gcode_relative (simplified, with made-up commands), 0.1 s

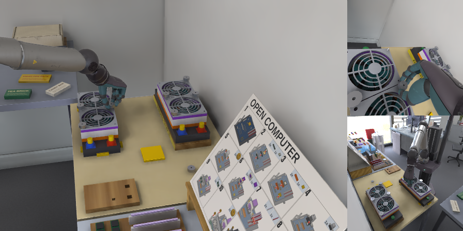R 572 202 98, -2 0 -100, 87 50 -2, 17, tips 14 31 124, 23 63 125, 6 62 124, -10 40 57, -21 40 52. Base. Camera 245 -1001 848, 36 76 -54, 91 -41 2

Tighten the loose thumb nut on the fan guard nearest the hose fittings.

G91 G1 X-0.2 Y0.4 Z-0.1 A0.2 B-0.1 C-8.2 S2.6
M100 (ring) -0.3 1.3 -1.1
M100 (little) -0.4 1.0 -1.1
